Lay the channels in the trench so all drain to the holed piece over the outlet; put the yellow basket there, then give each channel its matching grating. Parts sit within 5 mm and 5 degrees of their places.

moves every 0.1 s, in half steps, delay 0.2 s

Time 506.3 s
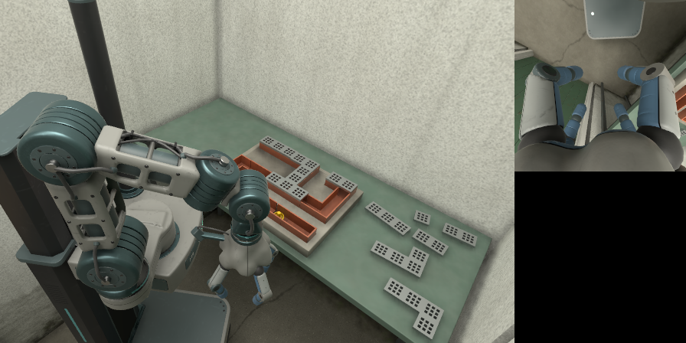C541 R497670350500600500585500552086t500448657i552500657m500552657r448500657e428577351

B486502436
B486502440
B487501446
R501500502 B489501452
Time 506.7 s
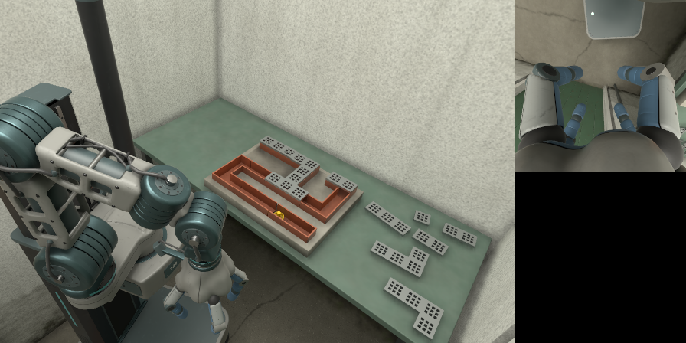C541 R480670337500600500594500533086t500448657i552500657m500552657r448500657e413577353

B490501456
B491501460
B493501467
B495501474
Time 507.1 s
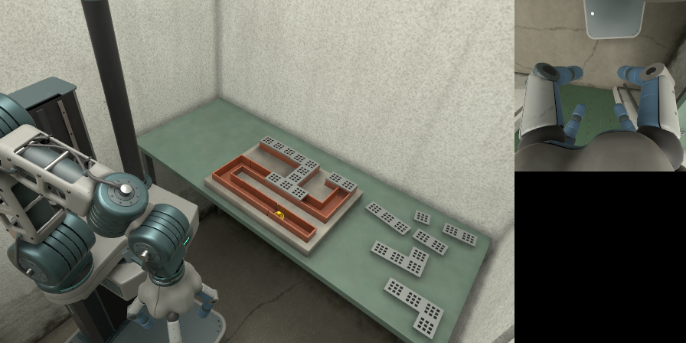C541 R466670331500600500598500519086t500448657i552500657m500552657r448500657e402577356

B496501481
B497501487
R501500502 B499501494
B505501498
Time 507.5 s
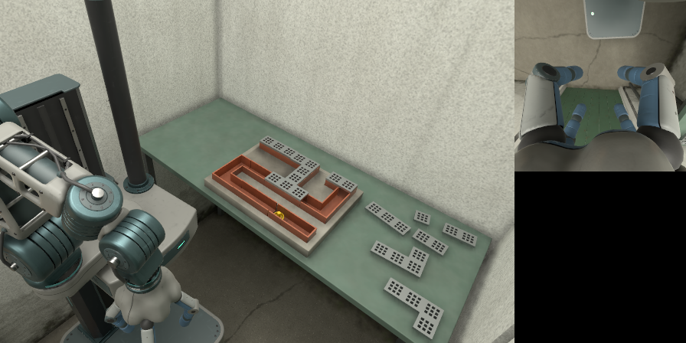C541 R459670329500600500599500512086t500448657i552500657m500552657r448500657e398577358

B517501499
B530501497
B542500492
B551500490
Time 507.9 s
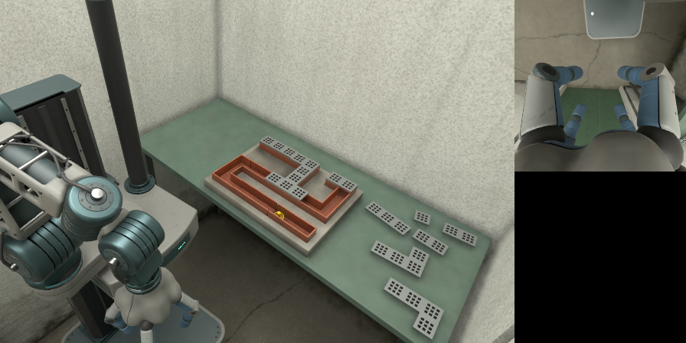C541 R463670327501600500599499513086t500448657i552500657m500552657r448500657e404577354

B557499491
R502500499 B559499492
B559499494
B555499495
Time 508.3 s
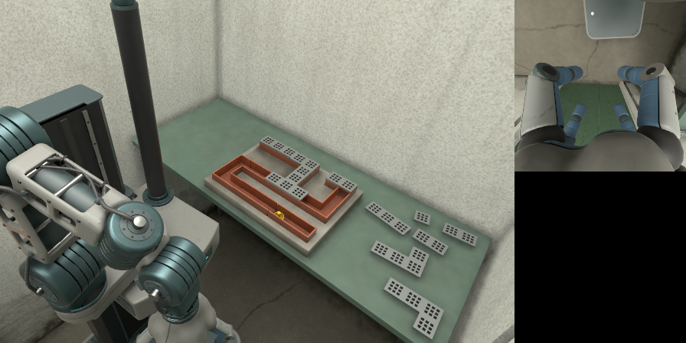C541 R482670313500600500599500512086t500448657i552500657m500552657r448500657e424577339

B549499495
B539499496
B527499497
B514499498
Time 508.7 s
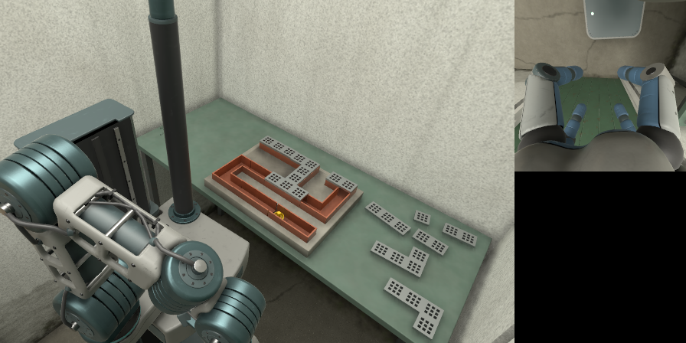C541 R501670299500600500599500511086t500448657i552500657m500552657r448500657e441577327

B504499501
B501499508
B502499517
B504499526
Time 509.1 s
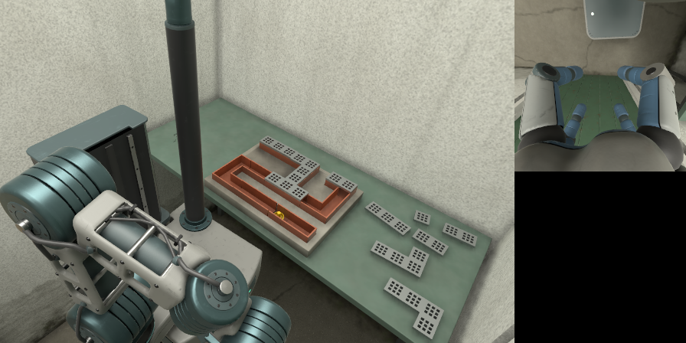C541 R504670296500600500599500511086t500448657i552500657m500552657r448500657e444577325

B506499532
B508499537
B509499542
B510499549
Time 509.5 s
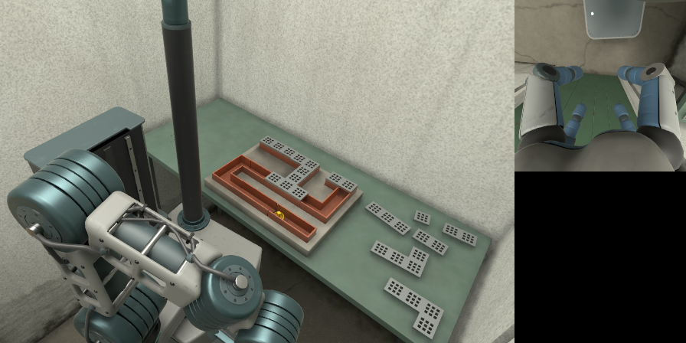C541 R512670299500600500598500519086t500448657i552500657m500552657r448500657e450577322

R501500502 B511499555
B513500560
B514500565
B515500569
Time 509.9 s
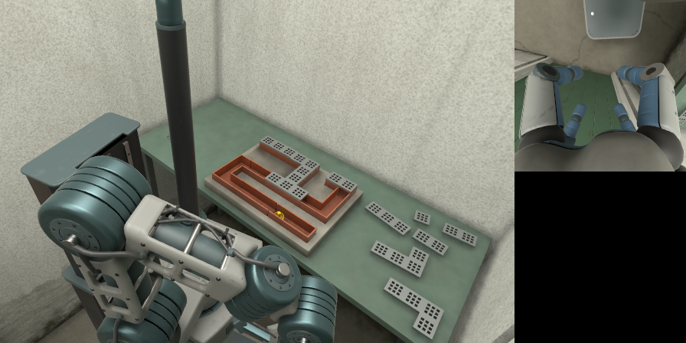C541 R526670305500600500594500533086t500448657i552500657m500552657r448500657e462577319

B515500573
B516500578
B517500582
B517501584
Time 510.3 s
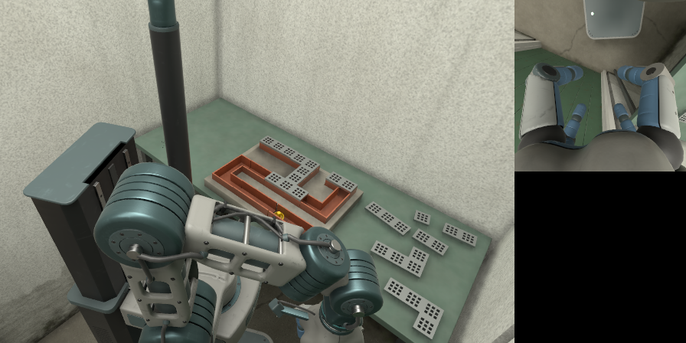C541 R543670318500600500585500552086t500448657i552500657m500552657r448500657e478577318

B518501586
R501498502500498500500 B518501586
R501500502 B518501587
B518501587
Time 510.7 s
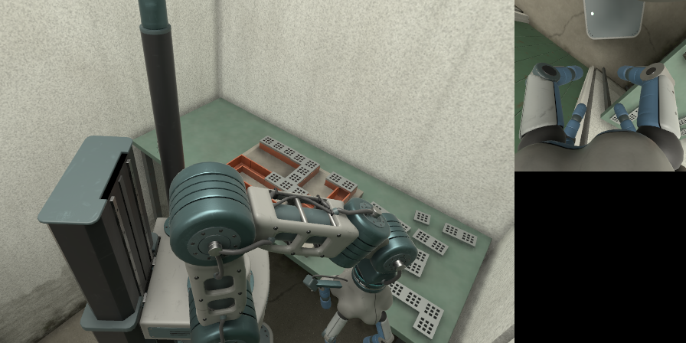C541 R559670337500600500570500572086t500448657i552500657m500552657r448500657e497577321

B518501586
B518501584
B517501582
B516501579
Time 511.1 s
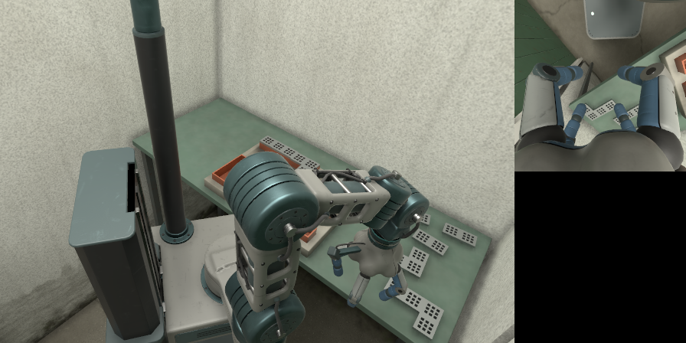C541 R571670360500600500549500587086t500448657i552500657m500552657r448500657e514577329

B516501575
B515501570
B514501566
B513501560
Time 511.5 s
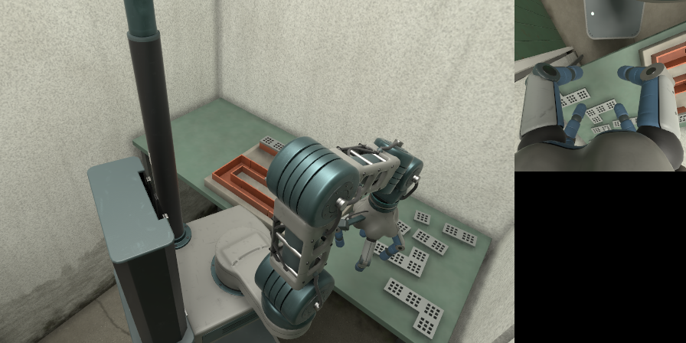C541 R575670383500600500527500596086t500448657i552500657m500552657r448500657e527577339

B512501554
R502500499 B511501548
B509500542
B507500535
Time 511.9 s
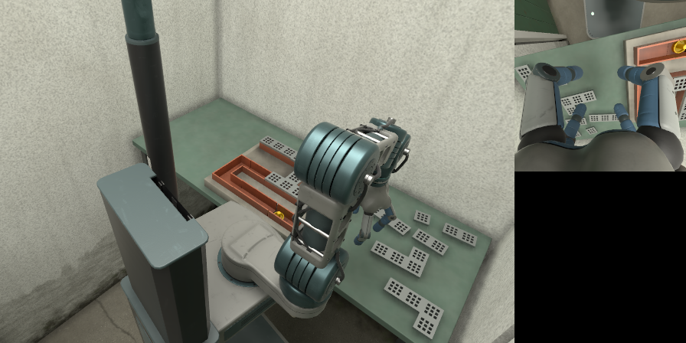C541 R575670401500600500510500599086t500448657i552500657m500552657r448500657e535577349

R499498498500502500500 B506500527
B505500520
B503500513
R501500497 B501500506
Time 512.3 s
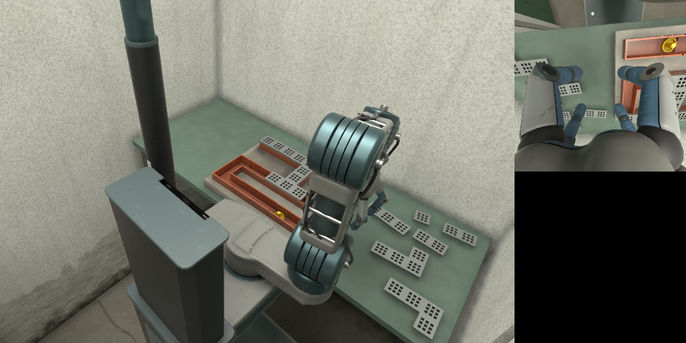C541 R574670411500600500501500600086t500448657i552500657m500552657r448500657e539577355

hold
hold
hold
Rt500499500i501500500m500501500r499500500 B500500500
